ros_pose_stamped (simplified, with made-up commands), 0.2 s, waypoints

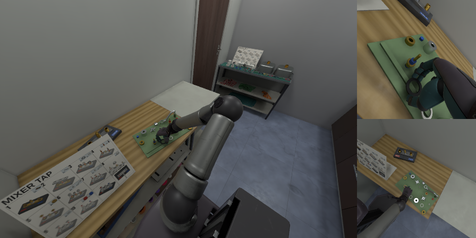R 427 -260 26, 1 0 -100, 96 27 1, 39, tips 16 18 124, 24 71 125, 6 72 125, -10 41 62, -21 39 56. Base. Camera -6 87 756, 46 -56 -68, -77 -64 0
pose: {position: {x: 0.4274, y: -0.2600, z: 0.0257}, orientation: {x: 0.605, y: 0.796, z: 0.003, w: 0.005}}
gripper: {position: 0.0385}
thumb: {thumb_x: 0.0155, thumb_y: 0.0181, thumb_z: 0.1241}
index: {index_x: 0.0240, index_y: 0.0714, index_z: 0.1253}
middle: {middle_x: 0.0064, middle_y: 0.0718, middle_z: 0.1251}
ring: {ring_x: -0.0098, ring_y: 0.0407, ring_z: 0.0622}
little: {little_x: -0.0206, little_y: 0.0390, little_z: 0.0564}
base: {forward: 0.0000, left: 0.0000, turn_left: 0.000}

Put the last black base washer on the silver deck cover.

pose: {position: {x: 0.4274, y: -0.2600, z: 0.0464}, orientation: {x: 0.605, y: 0.796, z: 0.004, w: 0.005}}
gripper: {position: 0.0234}
thumb: {thumb_x: 0.0162, thumb_y: 0.0299, thumb_z: 0.1223}
index: {index_x: 0.0229, index_y: 0.0655, index_z: 0.1243}
middle: {middle_x: 0.0064, middle_y: 0.0649, middle_z: 0.1233}
ring: {ring_x: -0.0099, ring_y: 0.0407, ring_z: 0.0595}
little: {little_x: -0.0201, little_y: 0.0399, little_z: 0.0545}
base: {forward: 0.0000, left: 0.0001, turn_left: 0.000}
